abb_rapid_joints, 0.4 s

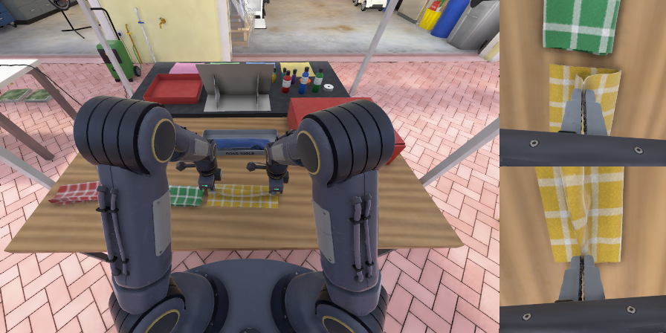R joints -47 45 -38 108 7 41 -76, 425 -95 61, 0 -4 -100, 100 -5 0, 3. L joints -39 41 -37 108 2 40 94, 438 151 62, 1 4 -100, 100 -4 0, 3. Torso joints 465. Base. Head 0 52. Camera 48 0 692, 62 0 -78, 0 -100 0
T_ROB_R: MoveAbsJ [-47.4,44.8,-38.0,107.9,6.9,40.9,-75.9], vmax, fine, tool0;
T_ROB_R: g_MoveTo 2.6;
T_ROB_L: MoveAbsJ [-39.0,41.0,-37.1,108.0,2.0,40.3,94.5], vmax, fine, tool0;
T_ROB_L: g_MoveTo 2.7;
Set_torso [464.6];
Set_base [0.0,0.0,0.0];
Set_head [-0.1,51.6];

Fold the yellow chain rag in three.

T_ROB_R: MoveAbsJ [-46.3,45.3,-36.1,112.2,8.0,35.5,-76.4], vmax, fine, tool0;
T_ROB_R: g_MoveTo 4.5;
T_ROB_L: MoveAbsJ [-37.3,41.3,-35.8,112.5,3.2,34.8,93.1], vmax, fine, tool0;
T_ROB_L: g_MoveTo 5.0;
